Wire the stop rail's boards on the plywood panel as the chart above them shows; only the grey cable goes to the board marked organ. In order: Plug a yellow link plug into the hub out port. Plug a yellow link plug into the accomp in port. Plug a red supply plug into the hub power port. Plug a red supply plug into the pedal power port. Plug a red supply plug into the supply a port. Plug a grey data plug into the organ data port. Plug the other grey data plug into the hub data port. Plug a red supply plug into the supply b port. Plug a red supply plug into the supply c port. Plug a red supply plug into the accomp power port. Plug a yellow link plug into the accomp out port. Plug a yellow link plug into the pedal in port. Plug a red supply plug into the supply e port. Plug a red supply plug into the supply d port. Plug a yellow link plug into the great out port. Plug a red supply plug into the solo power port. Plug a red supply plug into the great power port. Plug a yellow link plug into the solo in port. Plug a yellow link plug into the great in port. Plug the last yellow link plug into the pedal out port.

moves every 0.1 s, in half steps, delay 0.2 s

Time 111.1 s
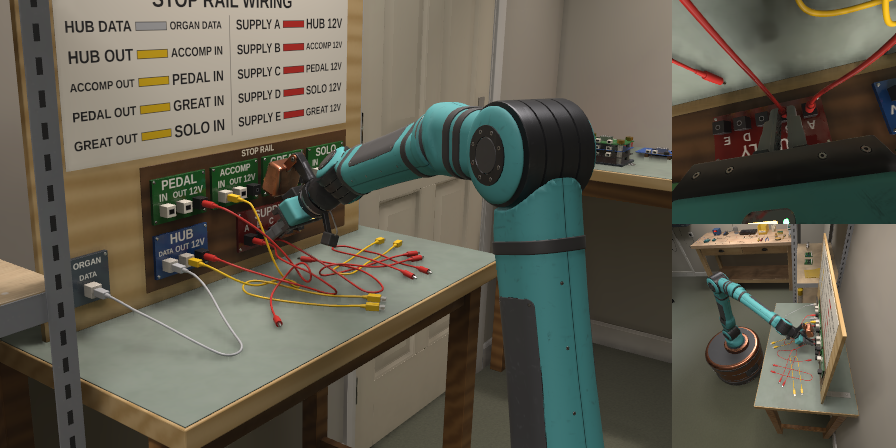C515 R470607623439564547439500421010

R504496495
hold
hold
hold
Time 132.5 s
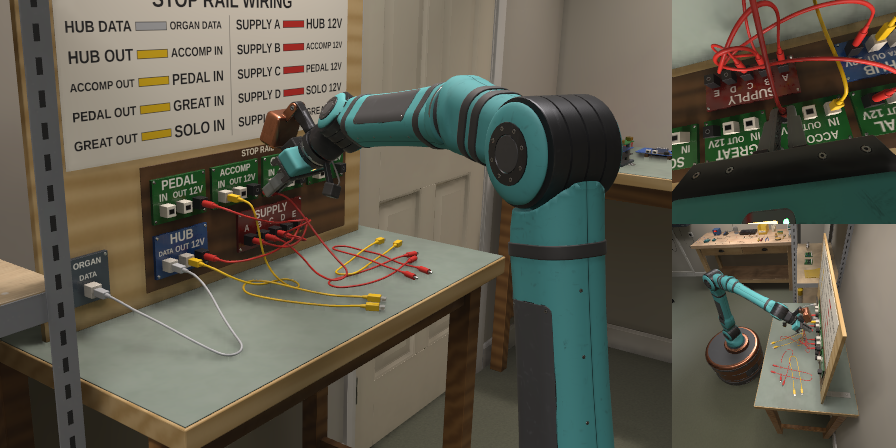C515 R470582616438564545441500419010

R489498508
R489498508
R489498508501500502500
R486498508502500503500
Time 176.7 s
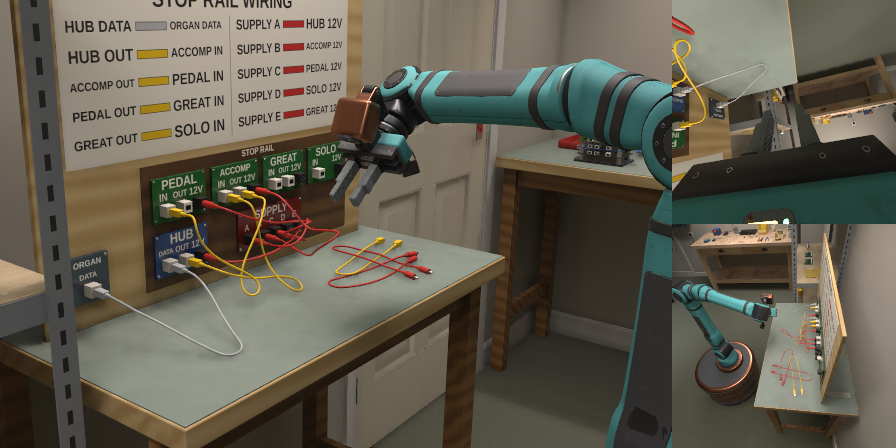C515 R506571555453564440579500438030

B486426530
B486426530
B486427530
B487428529
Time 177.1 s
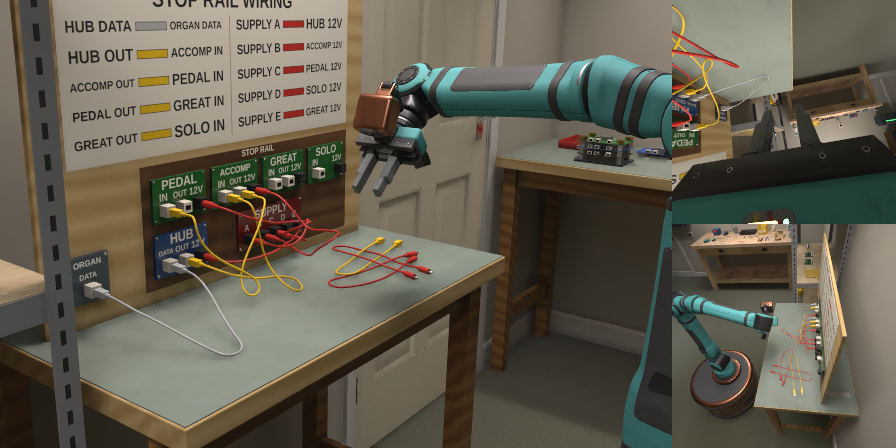C515 R516571572458564436584500445030

B488431528
B488434526
B488438525
B489441524
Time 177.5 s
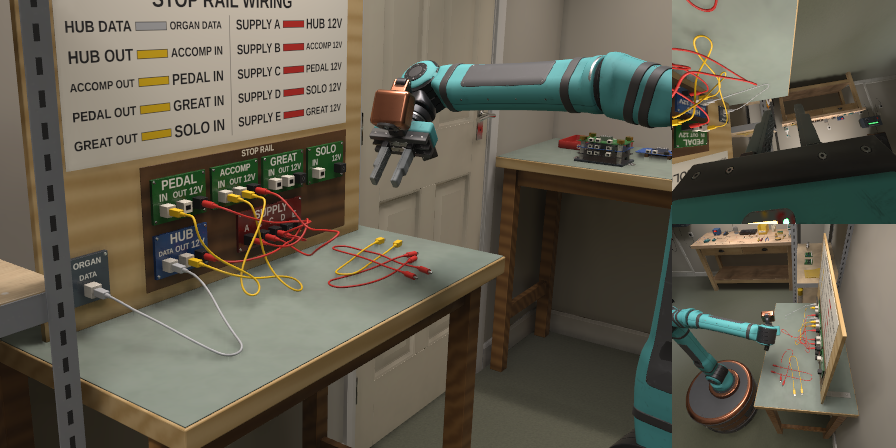C515 R524571589464564432588500453030

B490446522
B491451520
B491457518
B493463515
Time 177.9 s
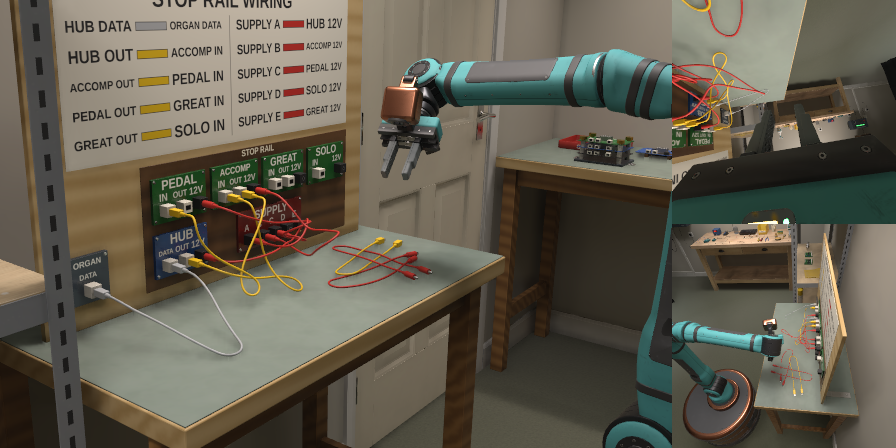C515 R529571604469564430591500459030

B494469512
B495475510
B496481508
B497488505
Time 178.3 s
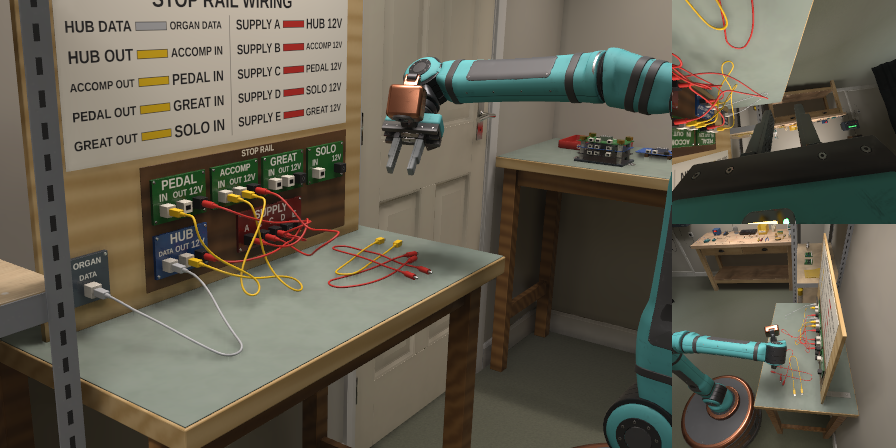C515 R532571614472564429593500463030

hold
hold
hold
hold
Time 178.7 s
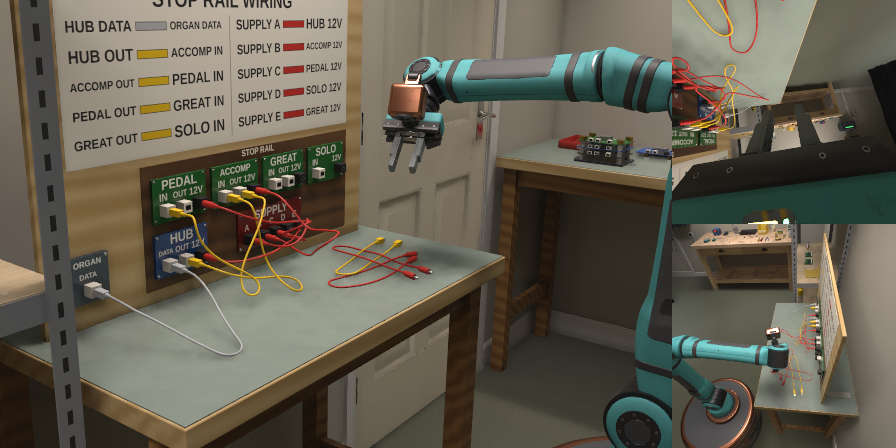C515 R533571617473564428594500465030

hold
R503514497500494500506
R507530495500488500500
R508554493500478500500
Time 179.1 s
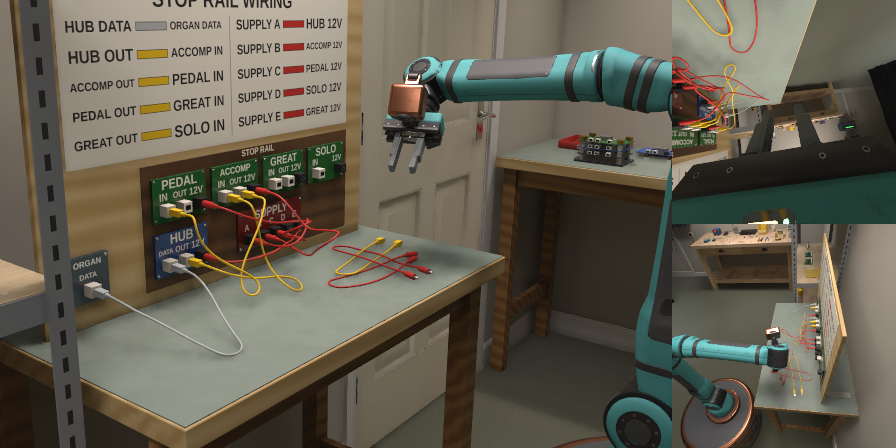C515 R533571617473564428594500465030

R512570492500470500500
R514582491500462500500
R516590491500456500500
R517594492500454500500
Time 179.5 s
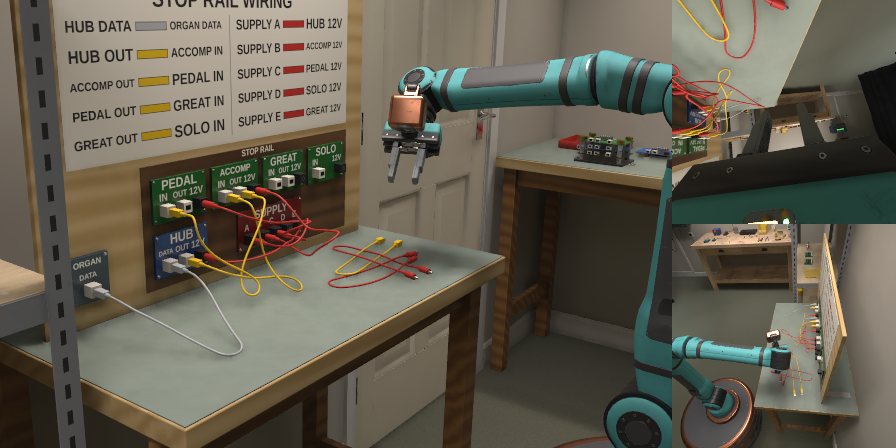C515 R534577616480564426596500473036

R517596491500452500500
R515596490500452500500
R516592491500454500500
R514584494500458500500
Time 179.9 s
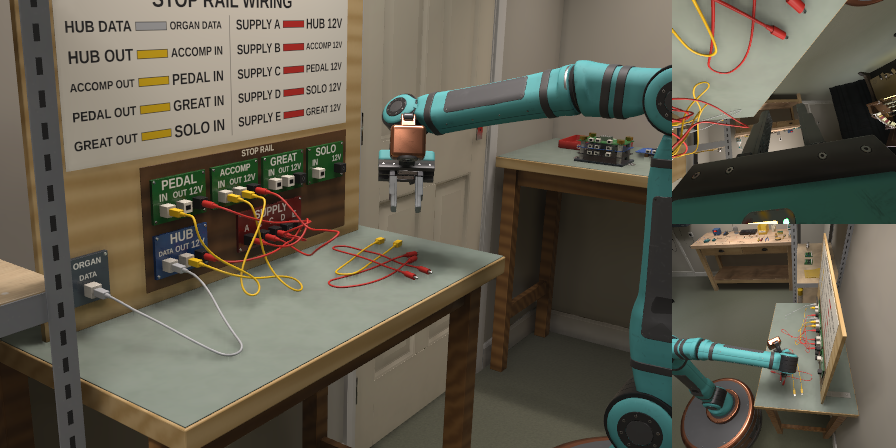C515 R536592615497564423600500497036

R512574495500464500500
R511560496502472500500
R509546496502480500500
R507528496
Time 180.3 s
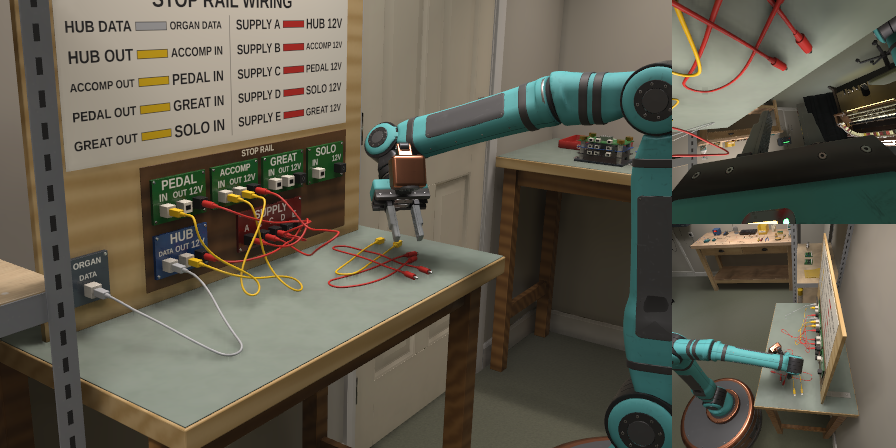C515 R538606614515564424598501520036

hold
R502504499
hold
hold
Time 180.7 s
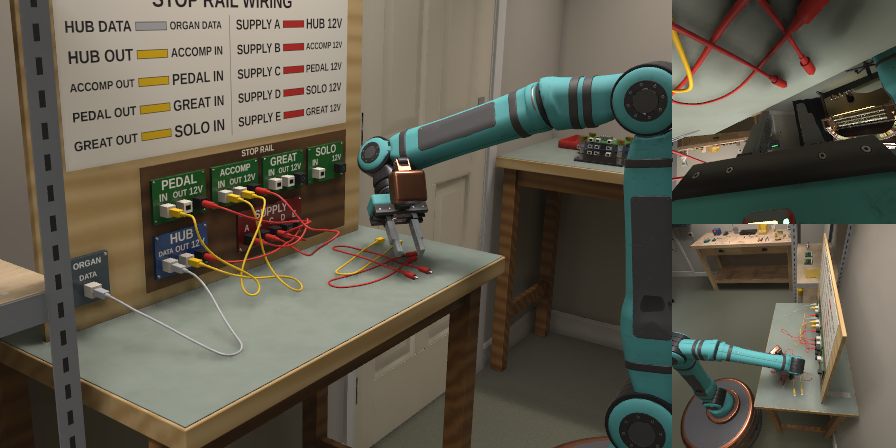C515 R539612614521564426596500528036

hold
R501512498501502498500
R501528498501504498500
R501544498
R501550498500504500500
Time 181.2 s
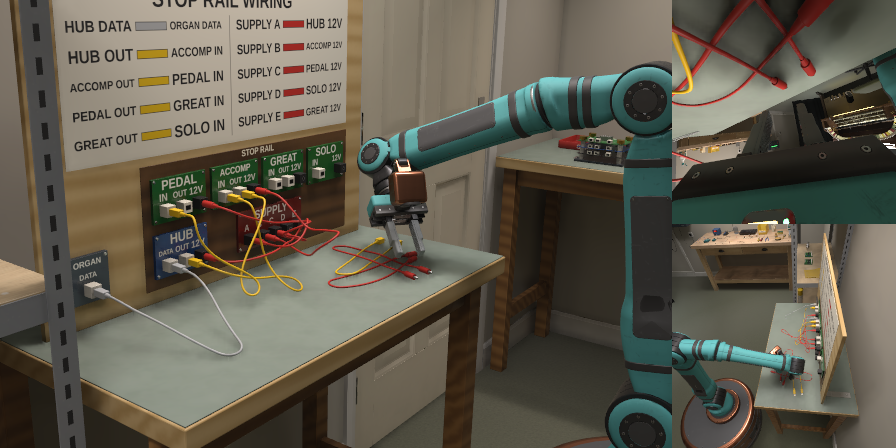C515 R539612614521564426596500528036

R501546498
R502534499
R502522499
R502510499
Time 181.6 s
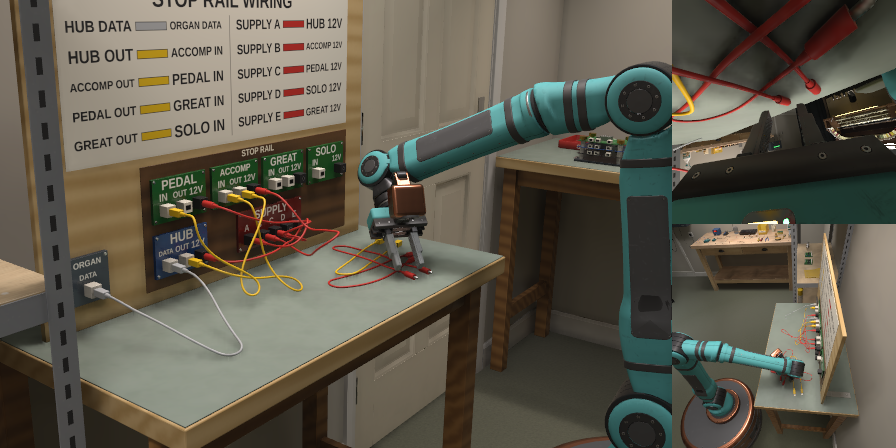C515 R539620614520564426597500526036

hold
hold
hold
R501498498500500500464
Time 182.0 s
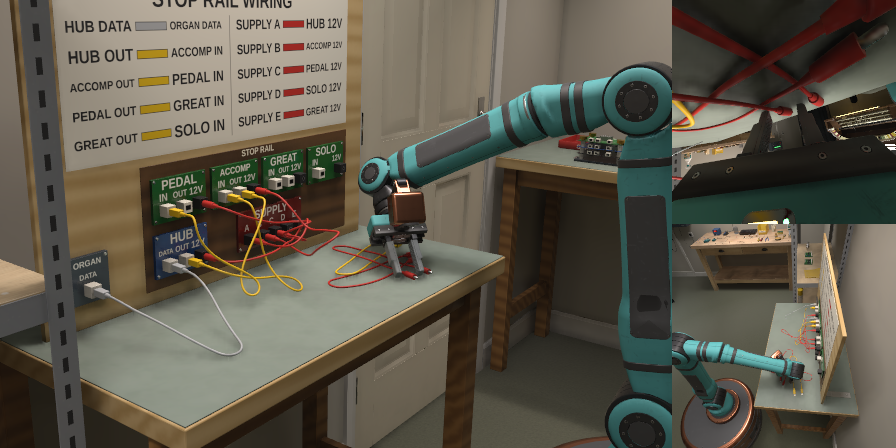C515 R539623614520564426597500526036

hold
hold
hold
hold
hold
